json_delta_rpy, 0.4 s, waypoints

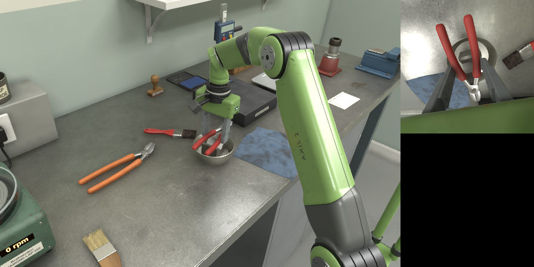R 441 -216 71, 0 1 -100, 98 19 0, 51. Camera -26 359 603, 55 -61 -58, -72 -69 4

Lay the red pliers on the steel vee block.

{"arm": {"position": {"x": 8.3, "y": -8.7, "z": -4.0}, "rotation": {"roll": -0.2, "pitch": -0.4, "yaw": 0.3}, "grip": 0.39}}
